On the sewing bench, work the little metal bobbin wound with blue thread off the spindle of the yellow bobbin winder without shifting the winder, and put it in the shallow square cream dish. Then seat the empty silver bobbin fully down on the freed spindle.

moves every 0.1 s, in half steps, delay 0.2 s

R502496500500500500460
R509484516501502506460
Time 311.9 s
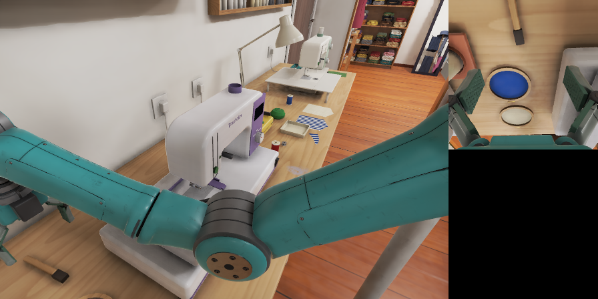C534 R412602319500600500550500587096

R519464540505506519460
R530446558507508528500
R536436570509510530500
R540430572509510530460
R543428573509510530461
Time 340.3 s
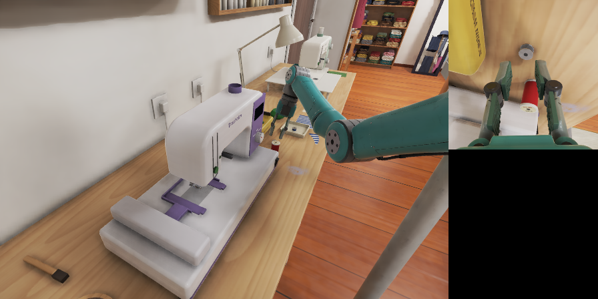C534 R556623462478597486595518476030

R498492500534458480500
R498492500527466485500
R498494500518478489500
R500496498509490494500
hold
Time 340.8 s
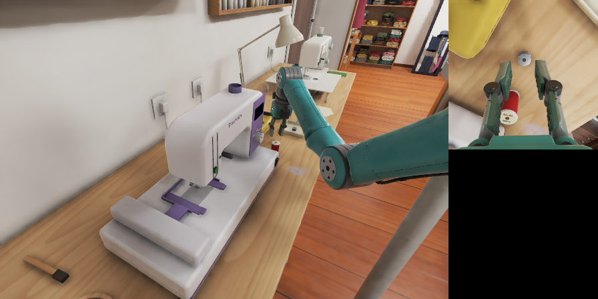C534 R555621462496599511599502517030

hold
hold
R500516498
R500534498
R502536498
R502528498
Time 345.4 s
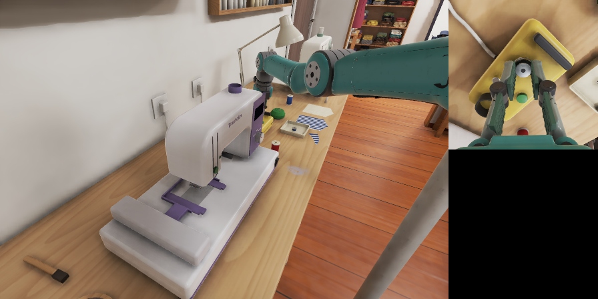C534 R541615495497599514597499523019

R501502496500500502511
hold
hold
hold
hold
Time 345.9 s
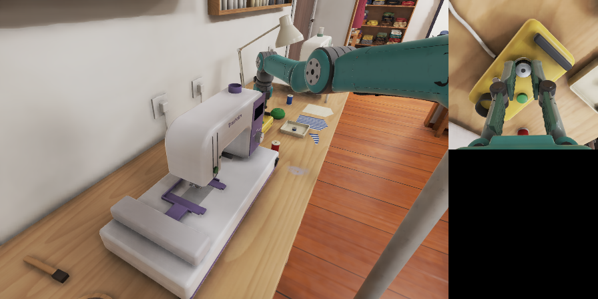C534 R541615495497599513597500523019

hold
R503488496
R503466496
R501444492
R503426482
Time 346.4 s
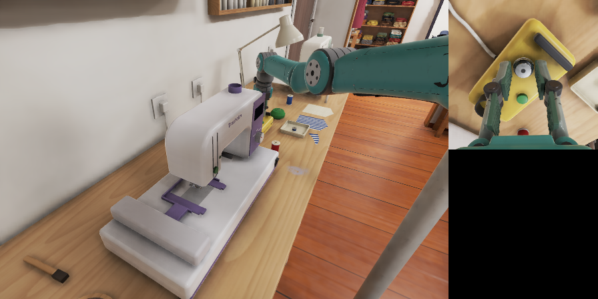C534 R541615495497599513597500523030

R505424474
R506434477
R503450482
R502472488
hold
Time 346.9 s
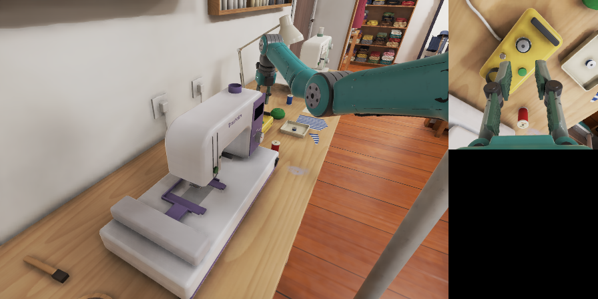C534 R542597491496599514597500523030

hold
hold
hold
hold
hold
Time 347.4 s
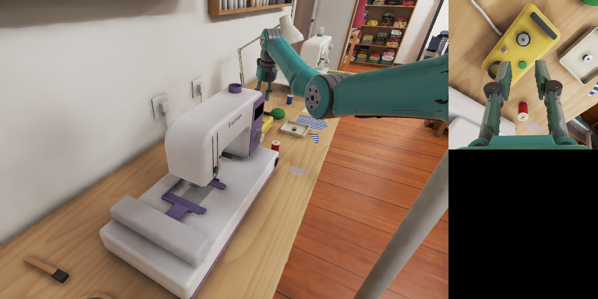C534 R542594489496599513597500523030

hold
hold
hold
hold
hold
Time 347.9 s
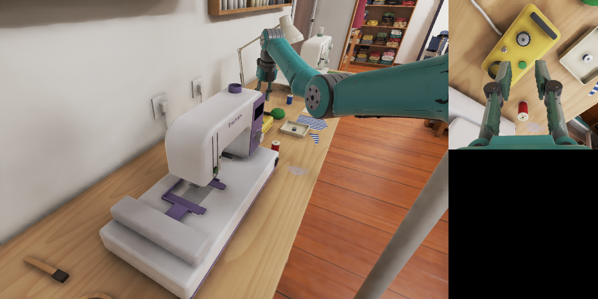C534 R542594489497599513597500523030

hold
hold
hold
hold
hold
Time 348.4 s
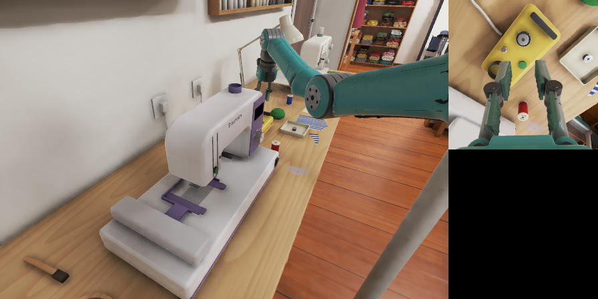C534 R542594489497599513597500523030

done
